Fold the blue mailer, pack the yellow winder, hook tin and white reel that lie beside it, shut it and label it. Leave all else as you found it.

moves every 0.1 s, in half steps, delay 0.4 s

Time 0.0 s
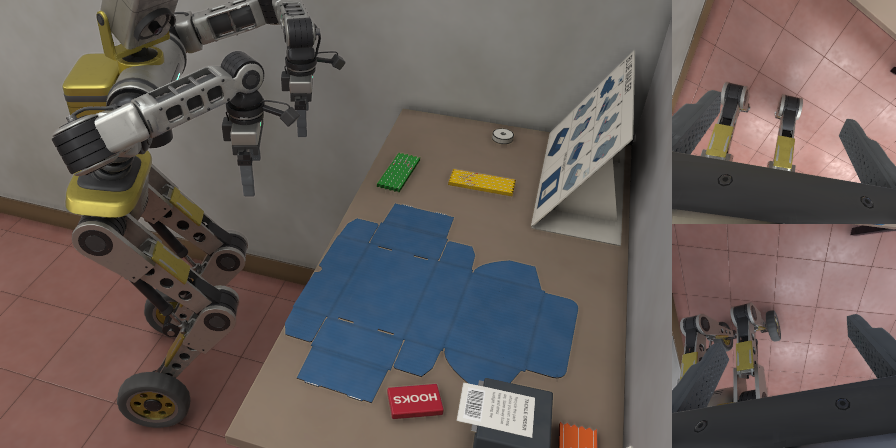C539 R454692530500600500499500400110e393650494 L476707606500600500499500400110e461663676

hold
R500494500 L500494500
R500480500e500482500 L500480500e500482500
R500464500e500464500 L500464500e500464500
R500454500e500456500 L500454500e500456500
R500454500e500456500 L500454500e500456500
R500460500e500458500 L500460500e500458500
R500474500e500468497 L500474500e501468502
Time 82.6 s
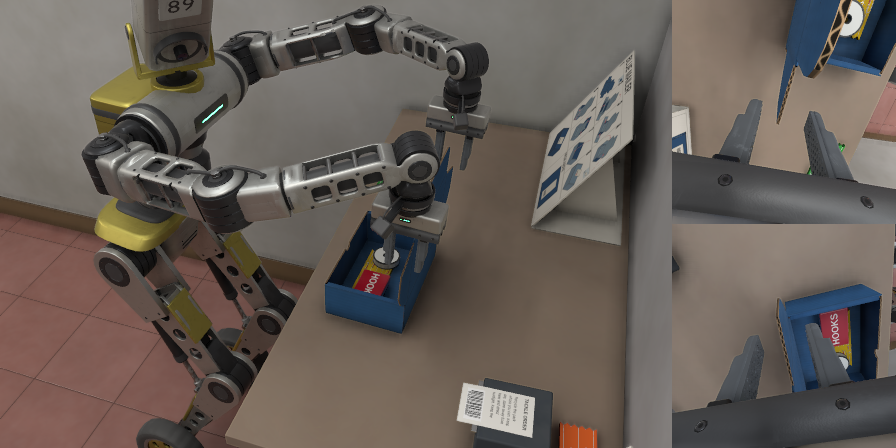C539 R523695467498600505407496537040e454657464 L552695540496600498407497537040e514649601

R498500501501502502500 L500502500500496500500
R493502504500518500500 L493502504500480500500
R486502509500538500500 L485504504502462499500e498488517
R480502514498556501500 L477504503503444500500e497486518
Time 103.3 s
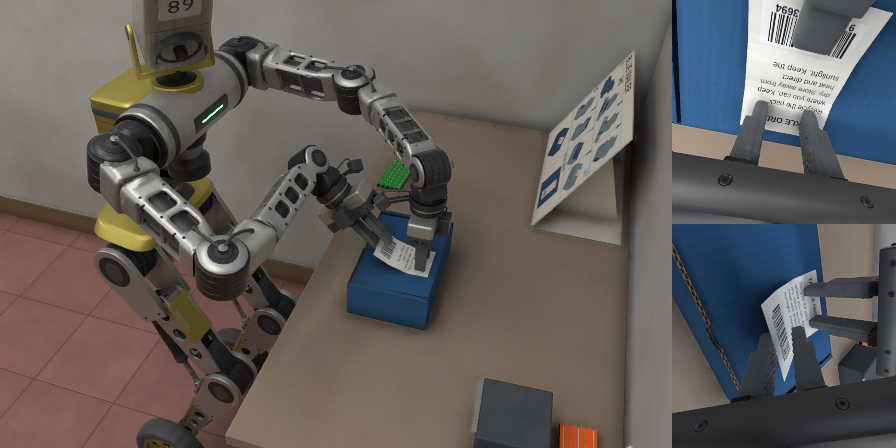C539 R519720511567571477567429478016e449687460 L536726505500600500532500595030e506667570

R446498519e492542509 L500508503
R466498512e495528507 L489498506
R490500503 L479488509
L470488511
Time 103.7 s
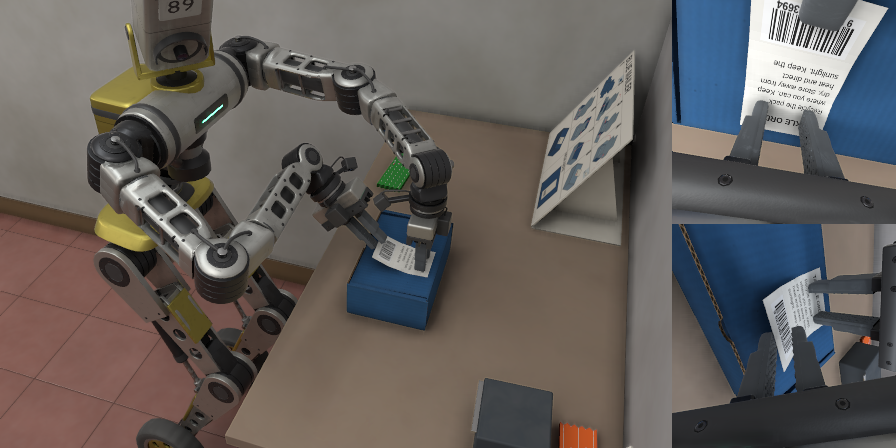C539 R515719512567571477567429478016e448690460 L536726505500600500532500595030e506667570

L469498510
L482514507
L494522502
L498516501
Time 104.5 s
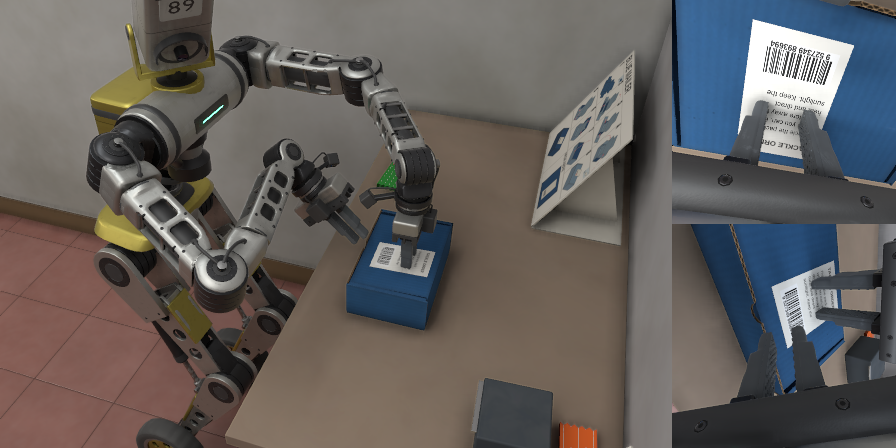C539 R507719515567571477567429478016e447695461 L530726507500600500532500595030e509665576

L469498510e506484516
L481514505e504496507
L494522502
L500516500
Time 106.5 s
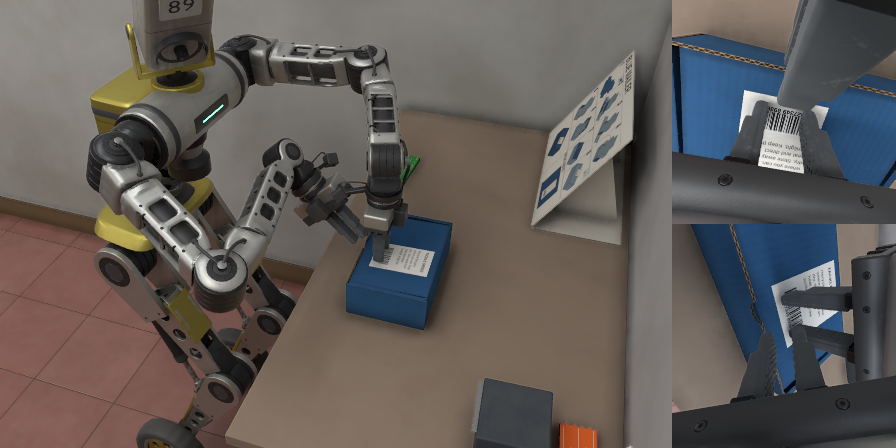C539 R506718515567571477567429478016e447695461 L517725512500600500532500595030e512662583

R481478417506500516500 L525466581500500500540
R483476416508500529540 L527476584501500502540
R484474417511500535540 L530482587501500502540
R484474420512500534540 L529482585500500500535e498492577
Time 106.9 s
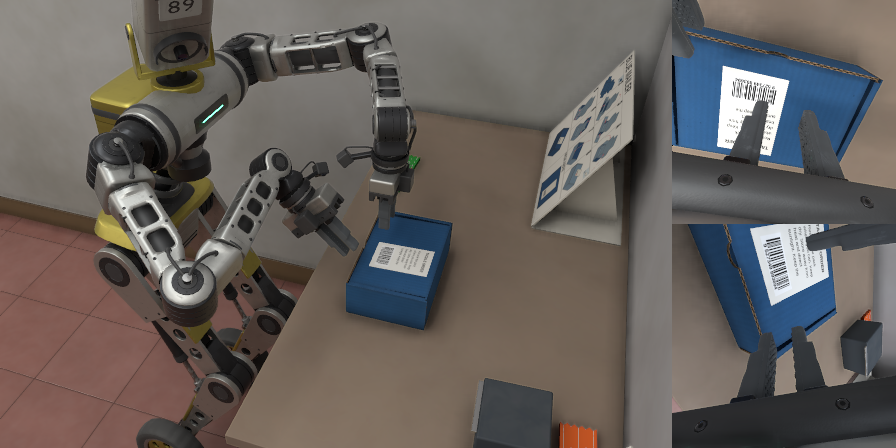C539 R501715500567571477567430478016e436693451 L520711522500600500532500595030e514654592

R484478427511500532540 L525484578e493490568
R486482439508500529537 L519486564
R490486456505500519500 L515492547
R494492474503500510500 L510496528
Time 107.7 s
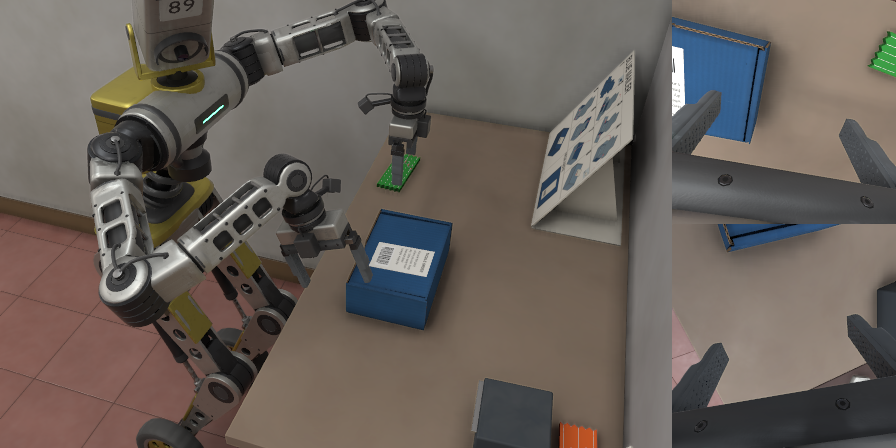C539 R495706470534593489589464471110e419681440 L531703554500600499532501595110e515651624

hold
hold
hold
hold
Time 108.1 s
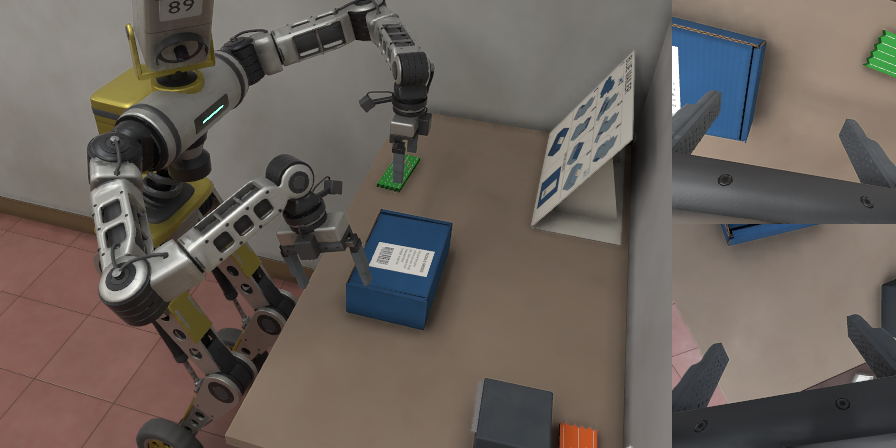C539 R494706469532594489589466470110e420680440 L531703554500600499532501595110e514652625

hold
hold
hold
hold
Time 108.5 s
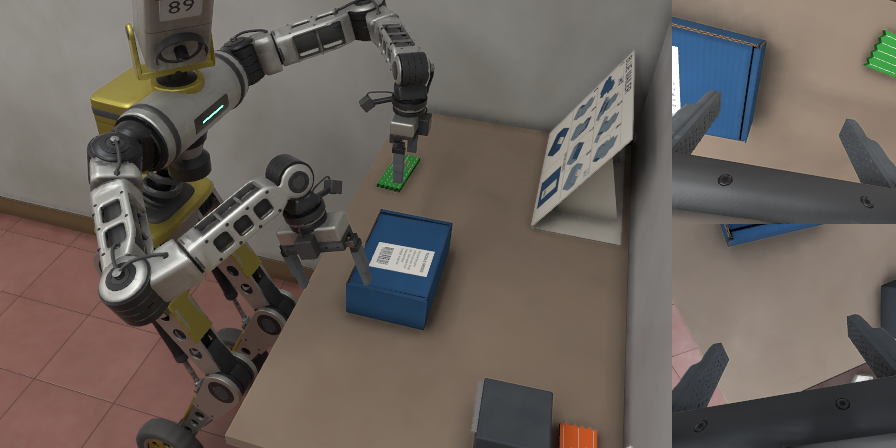C539 R494706469532594489589466470110e420680440 L531703554500600500532500595110e514651625

hold
hold
hold
hold
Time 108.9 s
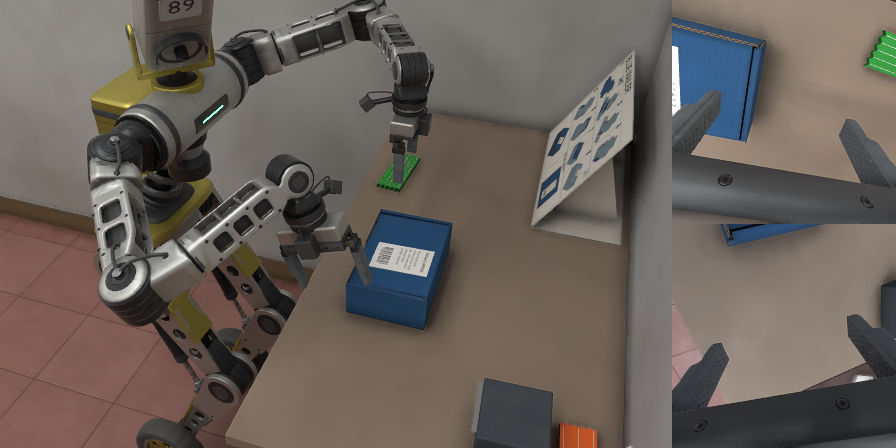C539 R494706469532594489589466470110e420680440 L531703554500600500532500595110e514651625

done
